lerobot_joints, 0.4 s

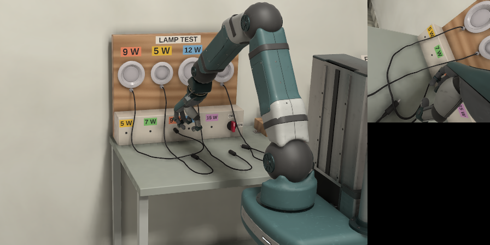R joints 84 21 106 21 -23, 123 -551 857, -24 2 -97, 41 -90 -12, 21, tips 17 22 106, 17 72 108, 6 44 74. Torso joints 472. Base. Camera 704 1172 1444, -30 -91 -29, -95 30 2
{"j1.pos": 83.6, "j2.pos": 20.9, "j3.pos": 106.0, "j4.pos": 21.2, "j5.pos": -22.8, "grip.pos": 22, "thumb_x.pos": 16.5, "thumb_y.pos": 22.1, "thumb_z.pos": 106.3, "index_x.pos": 16.6, "index_y.pos": 71.9, "index_z.pos": 107.5, "middle_x.pos": 6.5, "middle_y.pos": 43.9, "middle_z.pos": 73.8, "t1.pos": 471.6, "forward.pos": 0.0, "left.pos": 0.0, "turn_left.pos": 0.0}

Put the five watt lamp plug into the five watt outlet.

{"j1.pos": 84.3, "j2.pos": 17.4, "j3.pos": 113.7, "j4.pos": 12.4, "j5.pos": -6.3, "grip.pos": 22, "thumb_x.pos": 16.5, "thumb_y.pos": 21.8, "thumb_z.pos": 106.1, "index_x.pos": 16.3, "index_y.pos": 71.7, "index_z.pos": 107.4, "middle_x.pos": 6.5, "middle_y.pos": 43.9, "middle_z.pos": 73.9, "t1.pos": 471.6, "forward.pos": 0.0, "left.pos": 0.0, "turn_left.pos": 0.0}
